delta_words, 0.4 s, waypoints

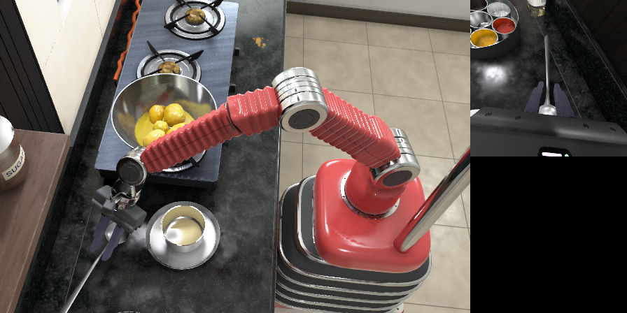R -268 1200 505, -37 82 -43, -83 -8 55, 28. Camera 1242, 5 83 56, 100 -6 0

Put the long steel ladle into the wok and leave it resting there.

R left 3 down 16 near 1 tipaway 0 open 1
